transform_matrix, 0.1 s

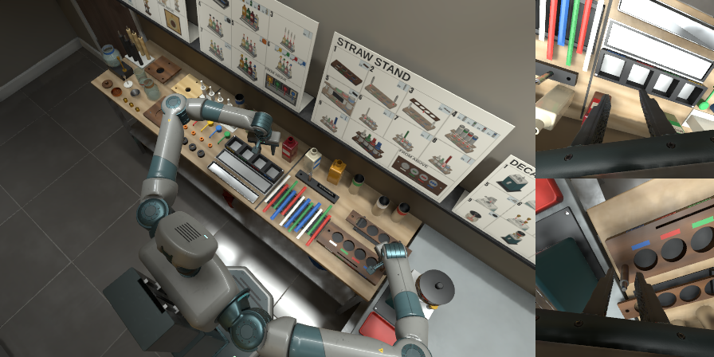R 609 -407 90, 15 -7 -99, 39 92 0, 36. L 607 272 183, 14 8 -99, -57 82 -2, 50. Base. Camera 72 -335 1488, 30 34 -89, 73 -69 -2
right matrix: -0.908 0.392 0.150 0.609 0.386 0.920 -0.066 -0.407 -0.164 -0.002 -0.986 0.090; gripper: 0.036
left matrix: -0.808 -0.573 0.139 0.607 -0.568 0.819 0.078 0.272 -0.159 -0.016 -0.987 0.183; gripper: 0.050
base: 0.000 0.000 0.000

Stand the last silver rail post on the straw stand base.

right matrix: -0.937 0.326 0.127 0.575 0.322 0.945 -0.050 -0.406 -0.136 -0.006 -0.991 0.141
left matrix: -0.897 -0.397 0.194 0.640 -0.394 0.917 0.058 0.194 -0.201 -0.025 -0.979 0.159
